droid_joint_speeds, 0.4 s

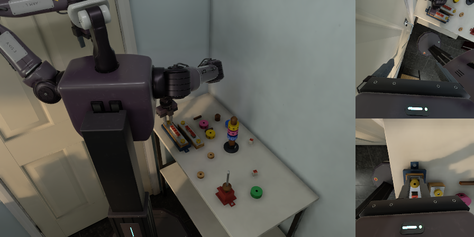R joints 64 32 -102 85 -62 -20 -75, 429 -144 50, 0 0 -100, 57 -82 0, 24. L joints -9 146 58 122 -76 64 122, 323 140 584, 0 0 -100, -70 -71 0, 110. Torso joints 903. Base. Camera -788 -274 1227, 72 5 -69, 1 -100 -5

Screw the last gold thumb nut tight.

[-0.30, 0.04, 0.45, -0.04, -0.19, -0.22, 1.89, 1.00, 0.00, 0.00, 0.00, 0.00, 0.00, 0.00, 0.00, 0.00, 0.000, 0.000, 0.000, 0.000]
